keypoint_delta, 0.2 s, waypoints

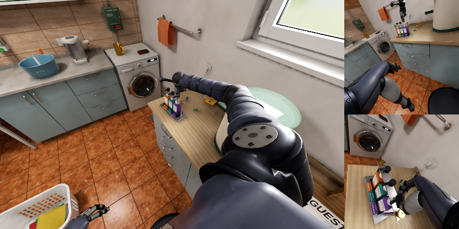R 39 575 717, -1 100 0, 19 0 98, 15, tips 14 32 124, 23 61 125, 7 63 125, -10 43 56, -22 42 51. L -263 631 20, 33 94 7, -7 10 -99, 96, tips 15 12 123, 21 -106 124, 4 -106 125, -13 -107 122, -28 -104 102. Base. Head -44 47. Camera 776, 0 73 68, 100 0 0

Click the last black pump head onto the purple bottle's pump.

R500505500504500515497501486t503526490i498487495m499487495r500500500l501499501 L500500500 B500500500
